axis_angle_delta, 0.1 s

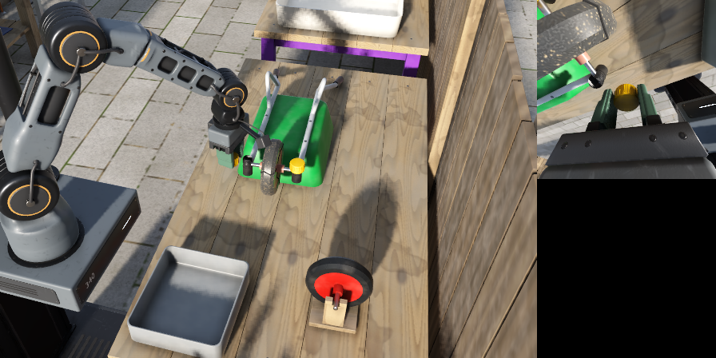R 379 303 182, 0 1 -100, -21 -98 -1, 34. Camera 722 -634 1026, -19 71 -68, 96 27 1

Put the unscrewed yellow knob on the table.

position: -0.7 -1.3 -2.4; rotation: -0.02 0.01 -1.00 23.5; gripper: 2.4
